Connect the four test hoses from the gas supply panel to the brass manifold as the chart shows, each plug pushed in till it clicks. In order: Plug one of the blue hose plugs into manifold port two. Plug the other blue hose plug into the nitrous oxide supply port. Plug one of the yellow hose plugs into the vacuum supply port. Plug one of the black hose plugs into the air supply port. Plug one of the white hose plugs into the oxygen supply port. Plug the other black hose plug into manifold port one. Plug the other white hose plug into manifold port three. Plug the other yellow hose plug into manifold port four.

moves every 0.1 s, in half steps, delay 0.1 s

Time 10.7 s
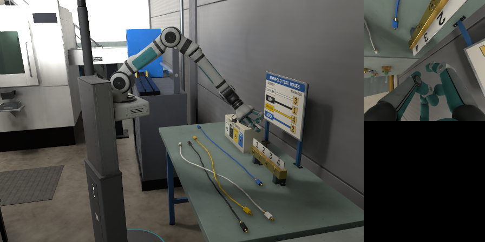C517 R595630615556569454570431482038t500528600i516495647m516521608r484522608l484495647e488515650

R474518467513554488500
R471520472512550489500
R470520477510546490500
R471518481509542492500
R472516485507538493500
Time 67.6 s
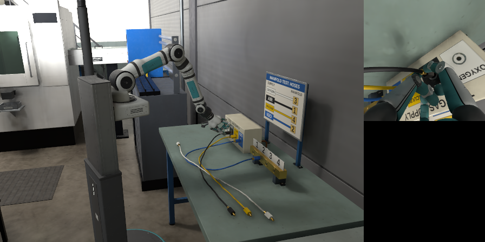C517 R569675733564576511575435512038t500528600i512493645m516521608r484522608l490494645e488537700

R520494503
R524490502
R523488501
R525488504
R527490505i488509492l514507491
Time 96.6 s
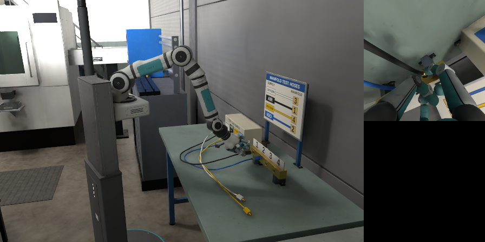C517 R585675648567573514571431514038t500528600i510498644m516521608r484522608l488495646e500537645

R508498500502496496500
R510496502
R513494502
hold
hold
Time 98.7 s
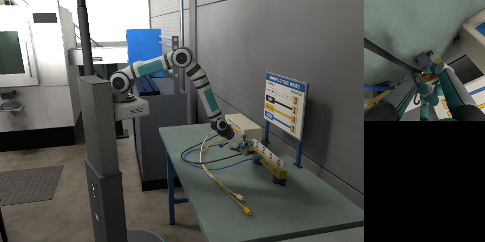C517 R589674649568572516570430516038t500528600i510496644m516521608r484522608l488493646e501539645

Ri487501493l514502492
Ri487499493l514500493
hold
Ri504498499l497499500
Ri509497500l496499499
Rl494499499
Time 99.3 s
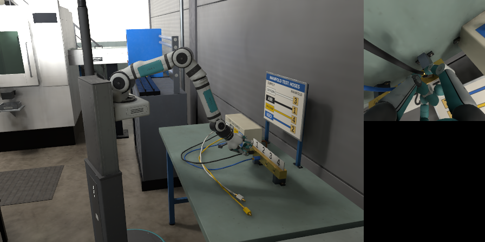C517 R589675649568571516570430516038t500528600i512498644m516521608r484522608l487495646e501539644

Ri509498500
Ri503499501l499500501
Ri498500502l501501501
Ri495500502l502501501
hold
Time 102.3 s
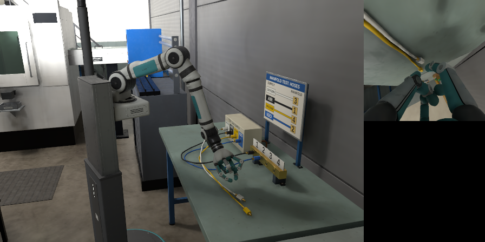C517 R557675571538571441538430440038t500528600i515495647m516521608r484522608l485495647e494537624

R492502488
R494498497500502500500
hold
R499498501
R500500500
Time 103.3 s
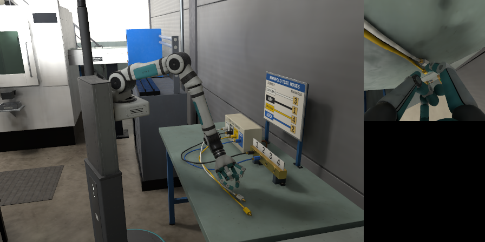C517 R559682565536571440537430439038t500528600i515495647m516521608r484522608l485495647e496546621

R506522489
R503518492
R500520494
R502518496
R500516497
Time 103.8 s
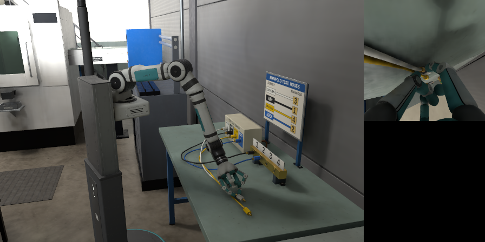C517 R560689562536571440537430439038t500528600i515495647m516521608r484522608l485495646e497552619

R500508497
hold
R497504500
Ri500499500
Rl510501498
Ri492502499l517503489
Ri483505489l518503488
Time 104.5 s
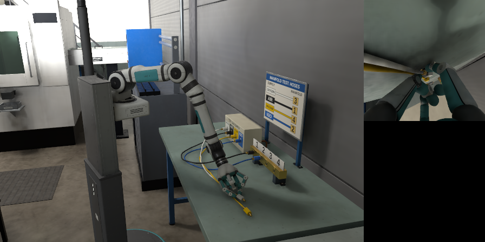C517 R560689562536571439537429440038t500528600i515496646m516521608r484522608l489499645e497554619

Ri483504489l518502488
Rl518499487
Rl519497487
Ri484502491
hold
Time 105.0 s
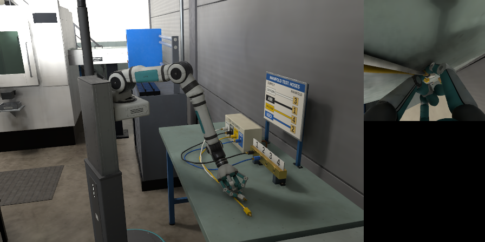C517 R560690562536571440537430439038t500528600i514498645m516521608r484522608l491501643e497554619

hold
hold
R500488503499494499500
R501476507497488497500
R503462511496482496500
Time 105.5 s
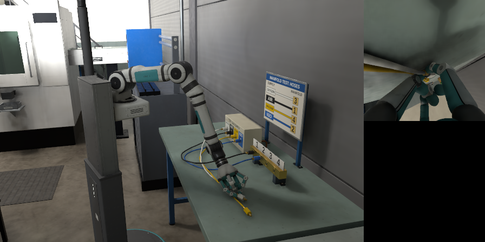C517 R561689562538570440538429441038t500528600i514497646m516521608r484522608l492500643e497552619

R504454516496478496500
R508454523494474494500
R511460529493474496500
R512468533494472497500
R515476536497468497500
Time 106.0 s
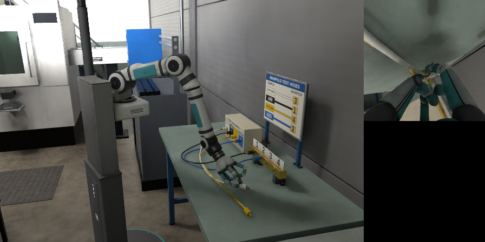C517 R564678568553566447547425454038t500528600i514497646m516521608r484522608l492500643e494542619

R516484543499464499500
R517490550500462500500
R520494559501462501500
R522498564501462501500
R525500564501462499500
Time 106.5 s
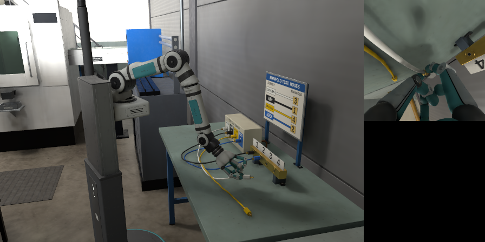C517 R569676582567566467560425472038t500528600i514497646m516521608r484522608l492500643e493539620

R525500562501460499500
R524500554501460501500
R523500547501462501500
R526502545501466501500
R530506543501470504500
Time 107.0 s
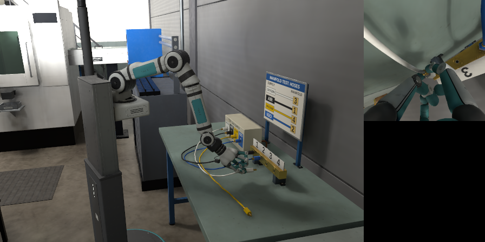C517 R577676597574567492566425494038t500528600i514497646m516521608r484522608l492500643e494541620

R533508543500472506500
R536510541500474508500
R534508533500476508500
R530506526498480507500
R521506519500484506500
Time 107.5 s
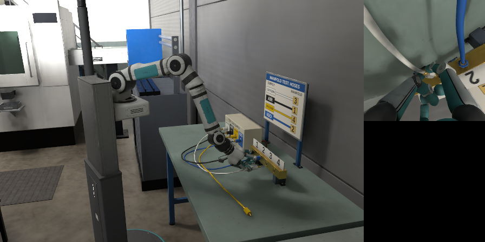C517 R586679608569571509571430511038t500528600i514497646m516521608r484522608l492499643e497546622

R514502512500490503500
R504500504
R497500503500498500500
hold
hold
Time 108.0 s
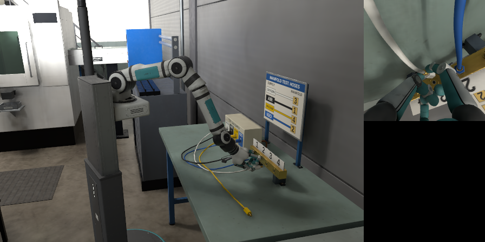C517 R589681610567573513571432515038t500528600i514497646m516521608r484522608l492499643e498548623

R502488493
R506478486
R507474485
R507478487
R510484493
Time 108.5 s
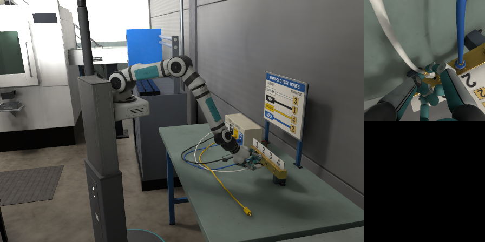C517 R590677608567573513571432515038t500528600i514497646m516521608r484522608l492499643e497546622

R513492499
R511496503
R510496505
R508492506500500506500
R510490505498502513500
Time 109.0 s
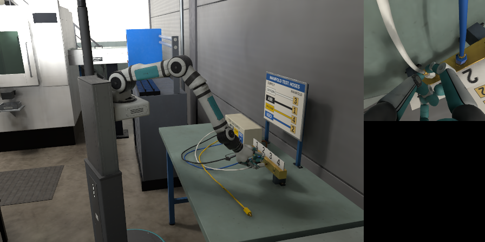C517 R594676608567573513572432515038t500528600i514497646m516521608r484522608l492499643e497547623

R511488503
R511490503
R508494503
hold
hold
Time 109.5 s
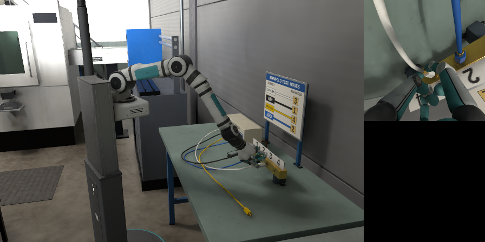C517 R596675608563577512575436515038t500528600i514494646m516521608r484522608l492496643e498547624

R511494503
R518492505
R520490506
R521488508
R522490506
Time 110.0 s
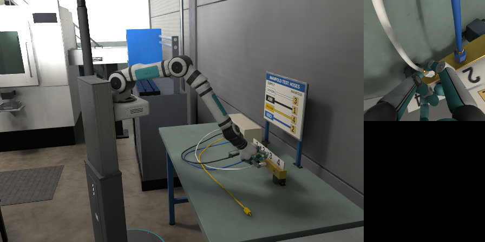C517 R598674608562577512576436515038t500528600i514491647m516521608r484522608l492493643e498547625

R525492506
R525492506
R525492506
R521492505
R518494505
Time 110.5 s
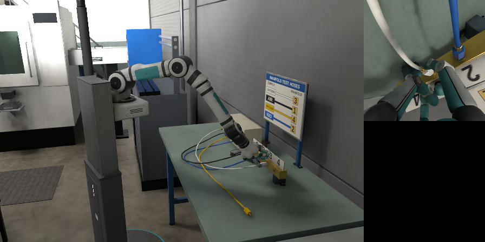C517 R600673609562578512576437515038t500528600i515487647m516521608r484522608l493489643e499548625

R506498503
R494502500
R487506498
R483506497
R484502498
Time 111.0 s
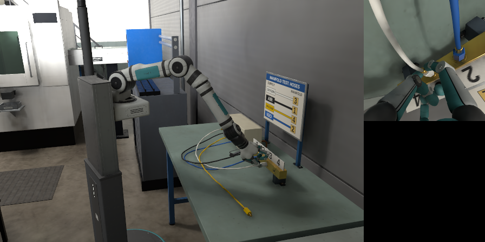C517 R598674609563577512575436515038t500528600i514494646m516521608r484522608l492496643e498547625

hold
hold
hold
Ri499500500l491497500
Ri500499500
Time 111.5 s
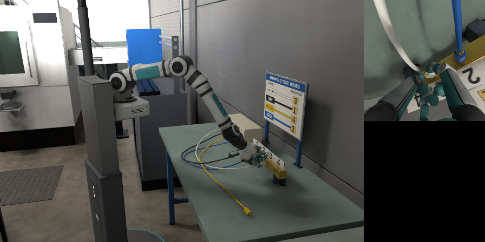C517 R597675608563577512575436515038t500528600i515498646m516521608r484522608l492499642e498547624

Ri499499500
Ri498499499l490497501
Ri496499498l496499501
Ri495499497l499500501
Ri494499497
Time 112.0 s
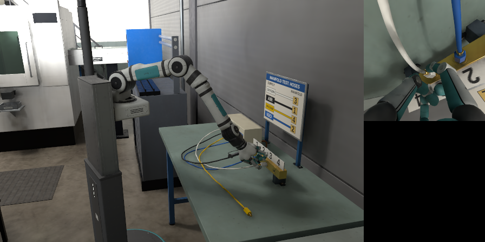C517 R597675608563577512575436515038t500528600i515497646m516521608r484522608l481495643e498547624

Ri493500497
Ri493500497
Ri493501497
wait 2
R490488498500506497500i495502498
R480480497499512496500
R472470494500518494500i496502498
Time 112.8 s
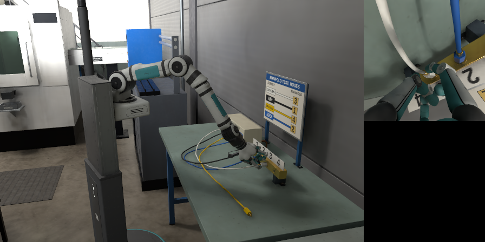C517 R596674608564576511575435513038t500528600i514497646m516521608r484522608l482496643e497544625

R466466493500522492500i497501498
R462464489502526490500i502498501l501500501
R459464481502528490500i504497502l502500502
R464470468500530492500i504497502
R471478461499534493500i503498501l502499502
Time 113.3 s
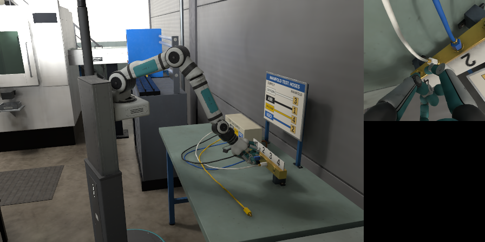C517 R587665604571571496571429496038t500528600i513497646m516521608r484522608l483496645e493533626

R477488450499536496500
R479494440499536499500
R479498432499538499500
R481498427497538497500
R477502426497538497500
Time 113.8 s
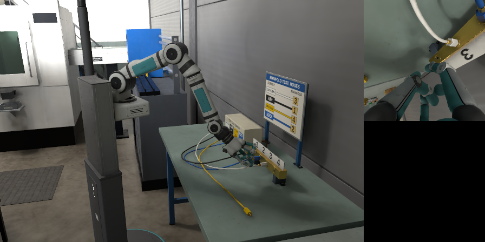C517 R582663588567569472564427474038t500528600i515495646m516521608r484522608l484495646e492532625

R474504426500538497500
R475506430500538497500
R473508434500538500500
R471514437501538501500
R469516438501538501500
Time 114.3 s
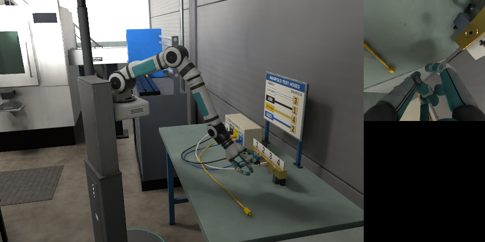C517 R575666568555568451551427455038t500528600i515495646m516521608r484522608l484495646e493536621

R469518438501538501500
R466520438501538501500
R466518438501536501500
R465518440501536501500
R469516447501532501500
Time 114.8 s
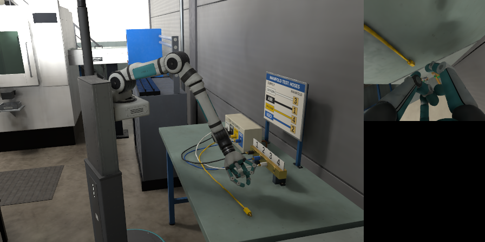C517 R567671551535570437534428439038t500528600i515495646m516521608r484522608l484495646e494544616

R474514455501528501500
R481510468501520501500
R486506480500514500500
R492502488
hold
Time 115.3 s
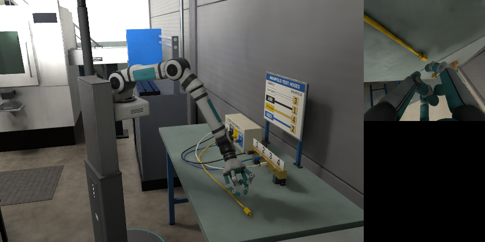C517 R561675541521571433521429433038t500528600i515495646m516521608r484522608l484495646e494550614

hold
R502510496
R505526490
R507536485500502500500
R507536485
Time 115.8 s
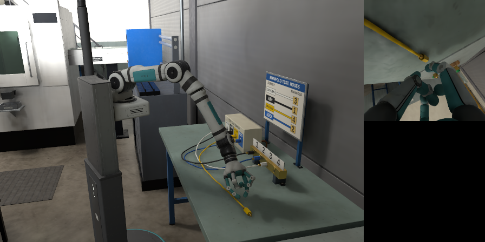C517 R562679539521571432521429433038t500528600i515495646m516521608r484522608l484495646e495556613

R505532487
R502524490
R500518492
R500518494
R499518496
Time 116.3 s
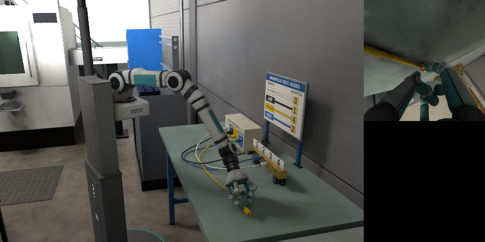C517 R564687536520571432521429432038t500528600i515495646m516521608r484522608l484495646e495564611

R499516496
R499508499
Ri501499501
Rl500499501
Ri503497502l500498502
Ri491501499l509501499
